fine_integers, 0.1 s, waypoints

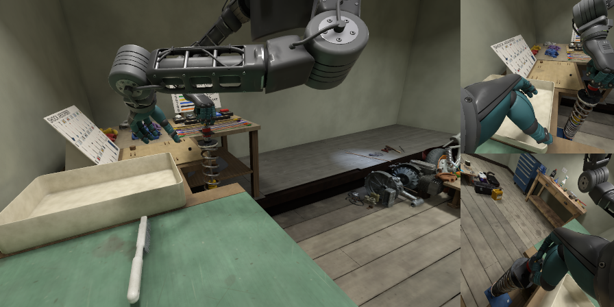R 319 -16 1007, 0 -2 -100, -43 90 -2, 3, tips 19 32 107, 19 56 107, 6 45 63, -11 43 55. L 480 128 1032, -43 -25 -87, -51 86 0, 91, tips 15 6 124, 21 -99 125, 4 -100 125, -13 -99 121. Base. Camera 517 737 1182, -33 -88 -35, -93 37 -7
31934,-1611,100687,-6858,30647,-266,292,1869,3240,10700,1891,5596,10742,636,4469,6268,-1071,4291,5537,47997,12754,103167,6939,-25438,1854,9061,1502,606,12410,2094,-9933,12511,442,-9976,12487,-1272,-9948,12146,0,0,0

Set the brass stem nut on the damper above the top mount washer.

32083,-1240,100487,2886,31287,-114,0,1568,3748,10298,2093,4522,10093,634,4422,6337,-1074,4293,5529,47954,12919,103087,7020,-25465,1881,9064,1487,631,12422,2094,-9953,12516,449,-10009,12515,-1270,-9943,12153,1,-1,-1
